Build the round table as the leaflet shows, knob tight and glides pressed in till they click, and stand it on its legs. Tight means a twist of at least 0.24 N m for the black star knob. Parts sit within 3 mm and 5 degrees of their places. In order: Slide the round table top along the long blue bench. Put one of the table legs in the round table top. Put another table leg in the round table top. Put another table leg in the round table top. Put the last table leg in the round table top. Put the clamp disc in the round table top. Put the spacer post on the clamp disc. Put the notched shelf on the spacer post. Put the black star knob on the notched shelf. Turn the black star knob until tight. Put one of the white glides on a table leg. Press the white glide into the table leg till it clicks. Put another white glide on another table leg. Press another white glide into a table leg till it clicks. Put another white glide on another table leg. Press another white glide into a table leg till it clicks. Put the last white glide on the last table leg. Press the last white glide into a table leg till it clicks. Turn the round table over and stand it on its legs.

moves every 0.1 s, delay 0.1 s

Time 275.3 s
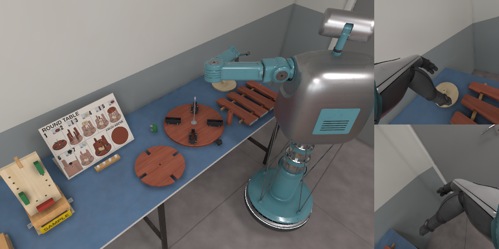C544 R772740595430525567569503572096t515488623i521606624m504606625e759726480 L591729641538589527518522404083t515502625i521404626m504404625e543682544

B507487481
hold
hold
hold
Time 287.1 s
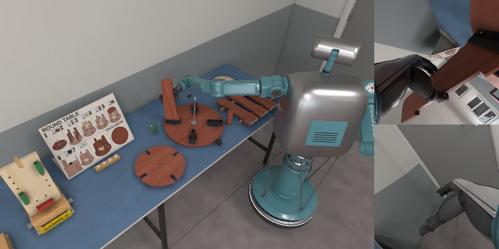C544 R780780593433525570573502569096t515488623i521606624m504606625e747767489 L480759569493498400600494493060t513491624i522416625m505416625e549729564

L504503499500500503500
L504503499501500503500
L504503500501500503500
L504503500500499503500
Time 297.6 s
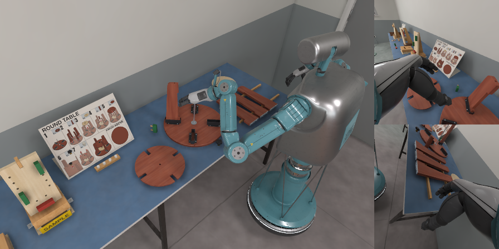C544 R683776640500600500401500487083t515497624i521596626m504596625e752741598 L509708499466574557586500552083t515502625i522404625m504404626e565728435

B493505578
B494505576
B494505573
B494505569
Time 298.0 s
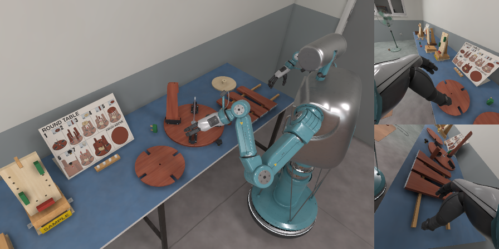C544 R657775635500600500406500467083t515497624i521596626m504596625e736741608 L515708461454574549573500568083t515502625i522404625m504404626e580728414

B495505564
B495505560
B495504555
B496503550
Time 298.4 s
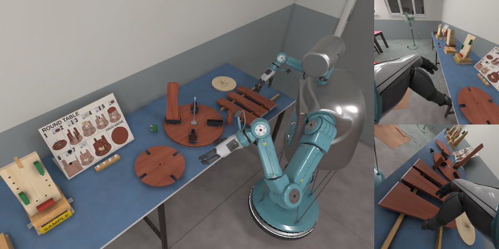C544 R632775626500600500414500448083t515497624i521596626m504596625e716741614 L529708427446574539558500582083t515502625i522404625m504404626e602728393

B497503544
B497503538
B497503531
B498502525
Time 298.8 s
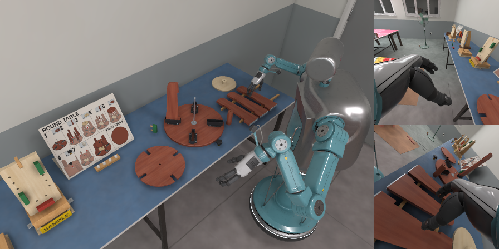C544 R617775616500600500422500437083t515497624i521596626m504596625e701741617 L542708405441574531546500589083t515502625i522404625m504404626e619728382

B499501518
B499501512
hold
hold
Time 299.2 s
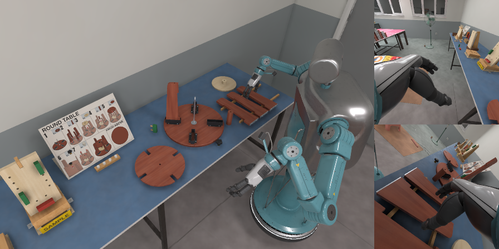C544 R611775611500600500426500432083t515497624i521596626m504596625e694741617 L549708396439574527540500591083t515502625i522404625m504404626e627728378

hold
hold
hold
hold
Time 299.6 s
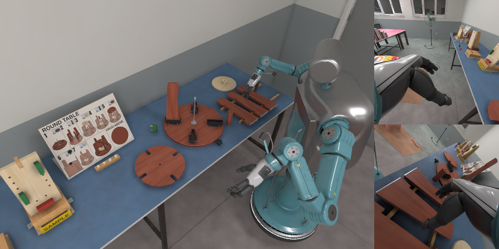C544 R611775611500600500426500433083t515497624i521596626m504596625e695741617 L549708396439574527540500591083t515502625i522404625m504404626e627728378

hold
R497509498500499500500
R495518497
R496524498500499500500
R498524499
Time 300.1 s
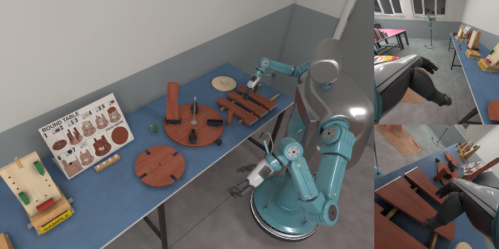C544 R610780611500600500427500432083t515497624i521596626m504596625e694742616 L549708396439574527540500591083t515502625i522404625m504404626e627728378

R500515499
hold
R500500500
hold
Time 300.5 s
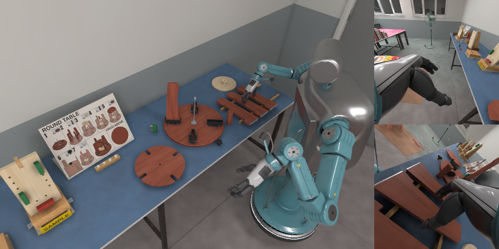C544 R609786610500600500427500431083t515497624i521596626m504596625e694743615 L549708396439574527540500591083t515502625i522404625m504404626e627728378

hold
R500510500
R499518499
R499519499
R500514500t500503500i500499500m500497500
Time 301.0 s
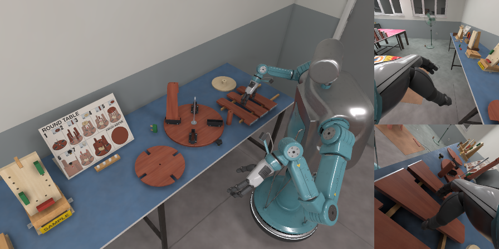C544 R609790610500600500427500431083t515497624i521596626m504596625e694744615 L549708396439574527540500591083t515502625i522404625m504404626e627728378

R501512500t500508500i500493500m500492500
R500511500t500512500i500490500m500488500
R500507500t500511500i500490500m500488500
R500503500t500511500i500490500m500488500
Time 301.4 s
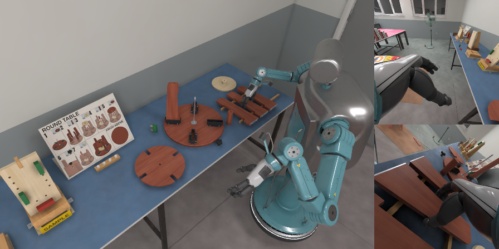C544 R609795610500600500427500431065t515506625i521588626m504586625e694746613 L549708396439574527540500591083t515502625i522404625m504404626e627728378

Rt500498500i500495500m500500499
Rt501511500m500497499
Rt501524497i500489499m500493498
R500499501t502534494i500483498m500489498
R500497500i499482498
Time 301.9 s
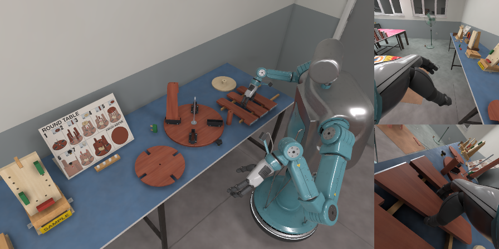C544 R609795610500600500427500431060t515509624i521585626m504584625e694746613 L549708396439574527540500591083t515502625i522404625m504404626e627728378

R499489500t502533494i499479497m500486498
R498476500
R489467500503499501500
R475465500506499504500
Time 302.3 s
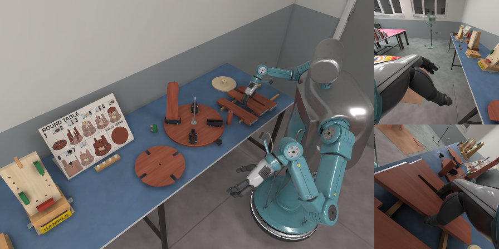C544 R609789610500600501427500431060t515509625i520584626m504584625e693745614 L549708396439574527540500591083t515502625i522404625m504404626e627728378

R461467500510498506500
R454471499512498508500
R451474498513498510500
R450477496513498511500
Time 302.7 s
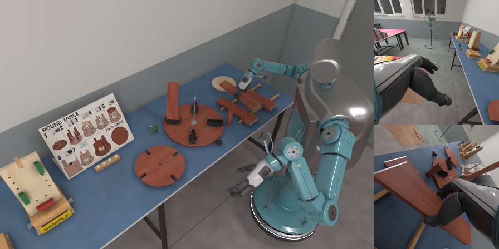C544 R592776611491598515429504430060t515509625i520584626m504584625e683740622 L549708396439574527540500591083t515502625i522404625m504404626e627728378

R450479494514498513500
R450480494515498515500
R450480492515497517500e468504500
R450479490514496520500
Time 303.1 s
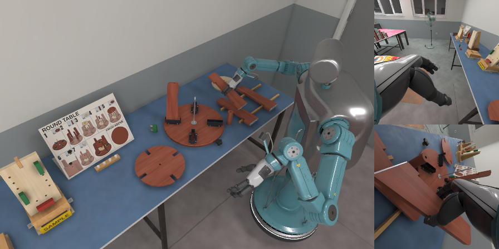C544 R568766609470588537430506429060t515509625i520584626m504584625e665736628 L549708396439574527540500591083t515502625i522404625m504404626e627728378

R452480485514494522500
R455481482514492524500
R458482480513490526500
R461483481511487526500
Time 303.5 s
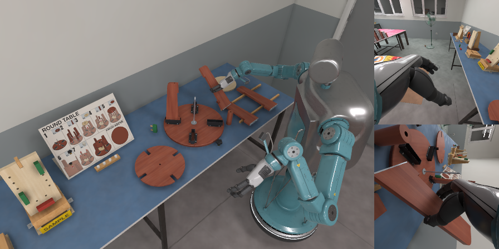C544 R550759604444568547436500424060t516509625i521584626m504584625e657741624 L549708396439574527540500591083t515502625i522404625m504404626e627728378

R465485484510485525500
R468487488509483525500
R474490492506485521500t500533494
R483493498504489515500
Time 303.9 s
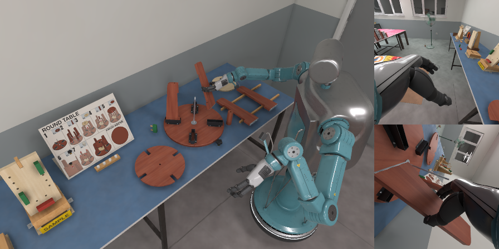C544 R533751597414535537457491410060t516509625i521584626m504584625e652743622 L549708396439574527540500591083t515502625i522404625m504404626e627728378

R490495500503491511500
R492496500502492509500
R491496500502493509500
R490497501502493508500
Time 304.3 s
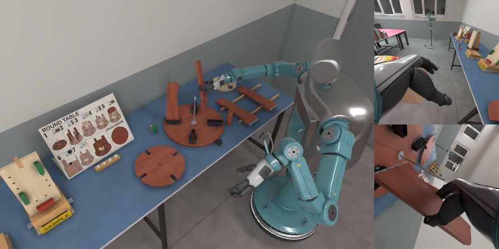C544 R528749597406520528469489405060t516509625i521584625m504584625e649733627 L549708396439574527540500591083t515502625i522404625m504404626e627728378

R491498504502493508500
R492498508501493507500
R493500507501492507500
R492500505502491507500
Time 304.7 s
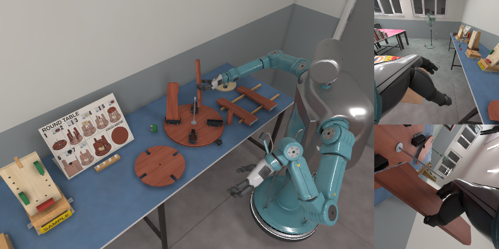C544 R525748599403511520479488403060t516509625i521584625m504584625e643722631 L549708396439574527540500591083t515502625i522404625m504404626e627728378

R491501503502491507500
R492509503502492505500t499533494m501487498
R494523503502494504500
R496523502
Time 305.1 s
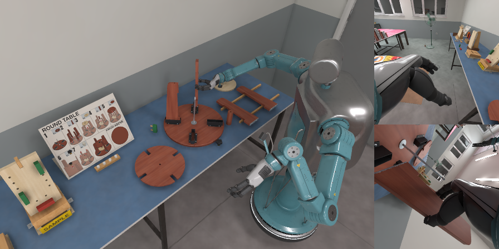C544 R522750600400502508492490401060t515509625i521584626m504584625e637721629 L549708396439574527540500591083t515502625i522404625m504404626e627728378

R499513500500499501500
hold
hold
hold
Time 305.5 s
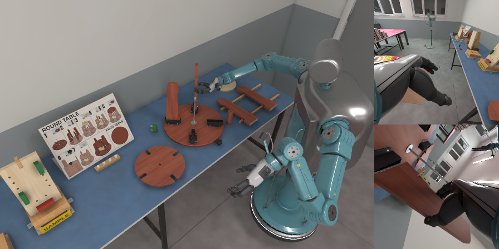C544 R521755600400500506494490401060t514509625i521584626m504584625e634724627 L549708396439574527540500591083t515502625i522404625m504404626e627728378

R499499500
R497499500
R496499500
R496501500
R498503500
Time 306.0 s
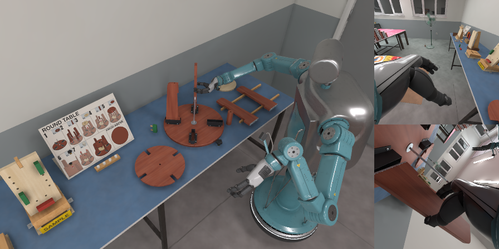C544 R520755600400500506494490401060t514509625i521584626m504584625e633724626 L549708396439574527540500591083t515502625i522404625m504404626e627728378

R499504500t502533493
R500504501
R501504502
R502503503500500501500
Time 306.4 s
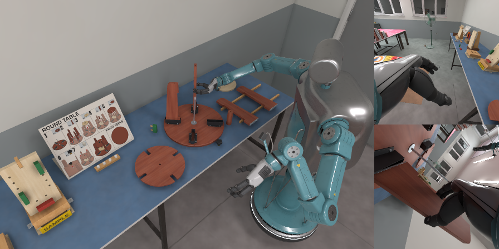C544 R519757601400500506494490401060t514509624i521584626m504584625e633725625 L549708396439574527540500591083t515502625i522404625m504404626e627728378

R502502504
R502501504499500501500
R502501504499500501500
R502501504500501501500
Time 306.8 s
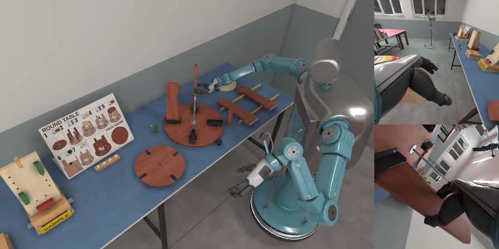C544 R520758602400498506494489401060t515509624i521584626m504584625e633726625 L549708396439574527540500591083t515502625i522404625m504404626e627728378

R501502501502501501500
R500503498503500501500
R500504496503500500500
R500504496503500499500
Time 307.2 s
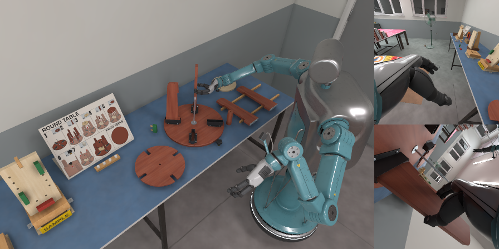C544 R520759602400497506494491401060t516509624i521584625m504584625e633727625 L549708396439574527540500591083t515502625i522404625m504404626e627728378

R500503496504500500500
R500503496504500500500
R500504495503500500500
R500504496503500500500
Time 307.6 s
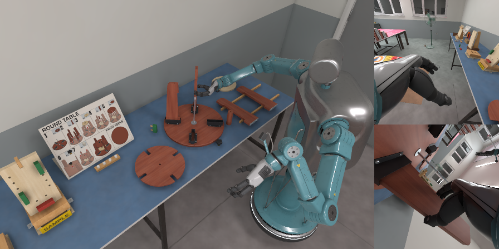C544 R520760600400497506494496400060t516509624i521584625m504584625e633727625 L549708396439574527540500591083t515502625i522404625m504404626e627728378

R500503496503500500500
R500503496503500499500
R500503496
R500504497501500500500
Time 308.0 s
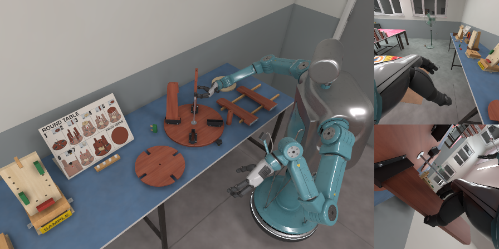C544 R520762599400498506494500400060t516509624i521584625m504584625e633727624 L549708396439574527540500591083t515502625i522404625m504404626e627728378

R500505498
R500504500
R500503501
hold
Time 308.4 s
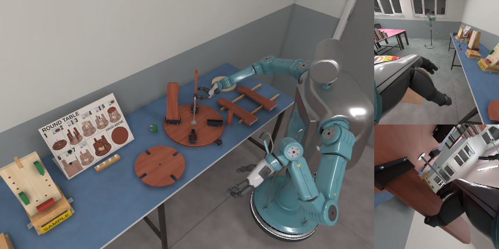C544 R520763598400497506494500400060t514509624i521584625m504584626e632728624 L549708396439574527540500591083t515502625i522404625m504404626e627728378

hold
R500500500500500500500
hold
hold
hold
R500500500
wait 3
Rt502530495i500482498m500487497
Rt501514499i500492500m500494499
Rt500499500i500501500m500500501
Rm500501500
Rt500499500i500501500m500502500
Rt500499500i500502500m500502500
Rt500497500i500503500m500503500
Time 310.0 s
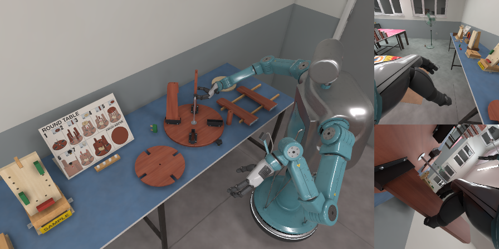C544 R520763598400497506494500400065t514507624i521587626m504587626e632728624 L549708396439574527540500591083t515502625i522404625m504404626e627728378

Rt500491500i500510500m500508500
Rt501490500i500512500m500510500
Rt501494500i500506500m500506499
Ri500499500
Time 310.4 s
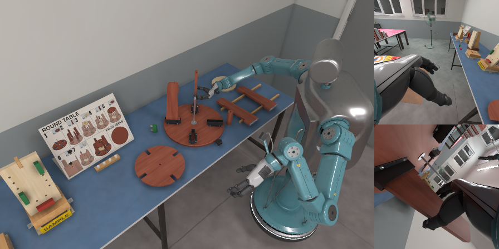C544 R520763598400497506494500400081t514499624i521597626m504594626e632728624 L549708396439574527540500591083t515502625i522404625m504404626e627728378

R504501500
R510502500
R521503500
R531502499501500500500
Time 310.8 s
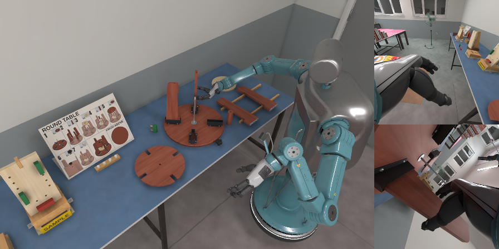C544 R522764598400497506494500400084t515497624i521596626m504596625e634728625 L549708396439574527540500591083t515502625i522404625m504404626e627728378

R527501499
R513500499
hold
hold
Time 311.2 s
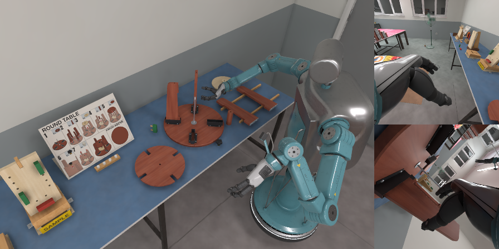C544 R532764598400497506494501400084t515497624i521596626m504596625e642727628 L549708396439574527540500591083t515502625i522404625m504404626e627728378

hold
B500499499
B498495492
B495488481
